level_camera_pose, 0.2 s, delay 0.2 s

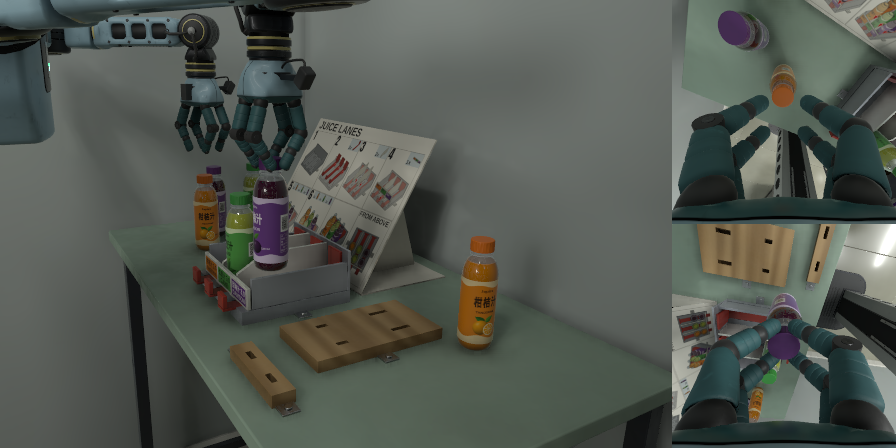R -89 135 808, 0 100 -1, -76 -1 -65, 6, tips 19 -10 131, 19 12 130, -19 12 130, -19 -12 130. L -270 171 1201, 0 100 0, 83 0 -56, 29, tips 19 23 131, 19 -22 131, -19 -23 131, -19 23 131. Base. Camera 397, 0 27 96, 100 -1 0
R478534452500600499424499435006t500500500i500500500m500500500r500500500 L433543550500600500583500444029t500500500i500500500m500500500r500500500 B500500500

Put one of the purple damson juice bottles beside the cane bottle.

R470534470499600500425500434000t500505498i500492497m500493497r500507497 L432543550500600500583500444029m500500499
